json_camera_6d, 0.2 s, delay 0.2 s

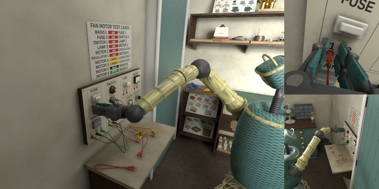R -241 77 906, -89 -7 46, 46 -28 85, 24. Base. Camera 1500, 2 -94 -34
{"arm": {"position": [-0.241, 0.077, 0.906], "rotation": [-0.070, -0.959, -0.276, 0.456, -0.277, 0.846], "gripper": 0.024}, "base": [0.000, 0.000, 0.000]}

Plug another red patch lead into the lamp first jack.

{"arm": {"position": [-0.172, 0.088, 0.872], "rotation": [-0.070, -0.958, -0.277, 0.455, -0.277, 0.846], "gripper": 0.024}, "base": [0.000, 0.000, 0.000]}
